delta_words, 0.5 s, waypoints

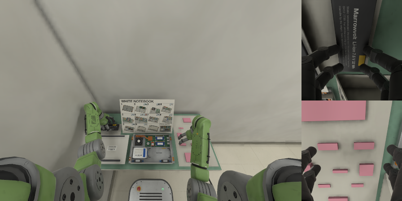R 282 749 283, 0 100 0, -100 0 0, 120, tips 18 -68 147, 18 68 147, -18 68 146, -18 -68 146. L -338 782 421, 26 97 -1, 1 0 100, 38, tips 18 26 147, 18 -28 147, -18 -23 146, -18 23 146. Base. Camera 822, 0 74 68, 100 0 0

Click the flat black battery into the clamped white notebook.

R right 0 close 1t500500500i500500500m500500500r500500500 L right 8 up 34 near 46 tipaway 0 close 15t500489497i500518495m500511497r500489497 B500500500
